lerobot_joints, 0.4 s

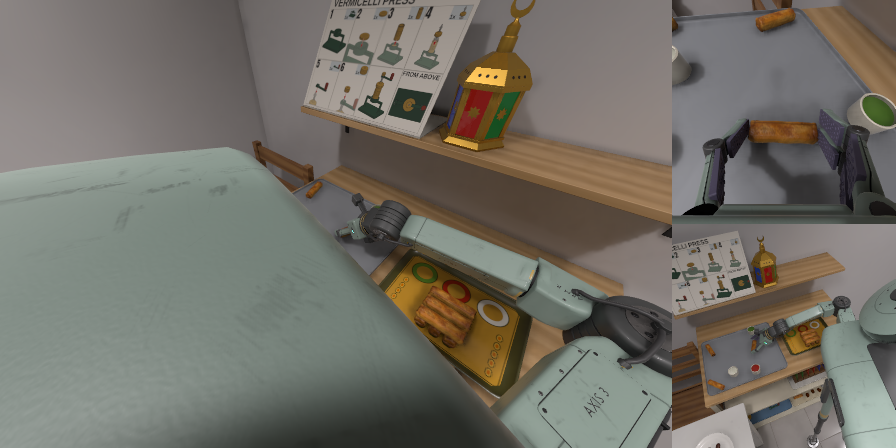R joints 11 90 -90 123 -119 52 35, 515 484 31, 13 71 -69, 99 -10 9, 85. Torso joints 621. Base. Head 58 42. Camera 200 71 516, 39 63 -67, 85 -53 0
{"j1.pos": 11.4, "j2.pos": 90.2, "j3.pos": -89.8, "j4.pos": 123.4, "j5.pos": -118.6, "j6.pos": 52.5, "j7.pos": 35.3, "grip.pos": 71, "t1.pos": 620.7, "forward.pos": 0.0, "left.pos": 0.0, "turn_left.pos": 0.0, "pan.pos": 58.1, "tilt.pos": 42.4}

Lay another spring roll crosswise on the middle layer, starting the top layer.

{"j1.pos": 11.5, "j2.pos": 90.9, "j3.pos": -88.8, "j4.pos": 123.3, "j5.pos": -117.1, "j6.pos": 52.8, "j7.pos": 35.0, "grip.pos": 69, "t1.pos": 620.6, "forward.pos": -0.2, "left.pos": 0.1, "turn_left.pos": 0.0, "pan.pos": 58.1, "tilt.pos": 42.4}
